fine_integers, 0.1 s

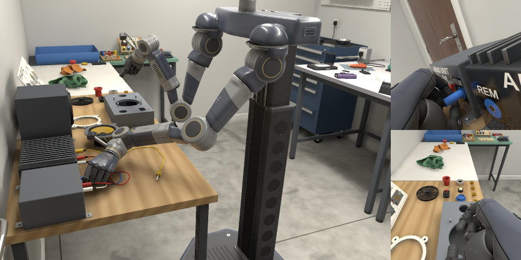R 393 -428 222, 55 -20 -81, -34 -94 0, 12, tips 18 28 107, 17 66 108, 6 44 74, -10 40 66, -21 39 60. L 644 125 10, 56 34 -76, -31 -76 -57, 0, tips 16 -43 105, 19 -50 108, 5 -44 58, -10 -43 56, -22 -42 51. Base. Camera 732 1141 613, -38 -84 -38, -91 40 3
39279,-42822,22154,28526,-4943,9109,1216,1768,2776,10668,1734,6599,10783,628,4386,7387,-970,4000,6595,-2146,3867,5992,64408,12515,1019,-24647,6527,-6583,0,1639,-4258,10547,1946,-4972,10759,494,-4396,5755,-980,-4290,5563,-2199,-4222,5101,0,0,0

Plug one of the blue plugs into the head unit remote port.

39486,-42855,22053,28538,-4939,9059,1264,1760,2773,10622,1738,6584,10775,626,4396,7409,-975,3993,6599,-2103,3919,5949,65365,12434,1267,-24733,6489,-6329,0,2285,-6793,8352,2657,-2428,8290,653,-4483,6300,-999,-4241,5612,-2138,-4143,5178,-14,2,2
